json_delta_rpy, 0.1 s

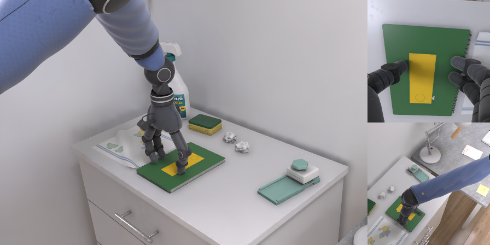R 603 -718 37, 1 1 -100, 71 71 2, 75, tips 0 -49 176, 15 48 177, -15 48 177. Camera -427 -874 658, 89 9 -44, 6 -99 -9

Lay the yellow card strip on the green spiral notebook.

{"arm": {"grip": 0.54}}
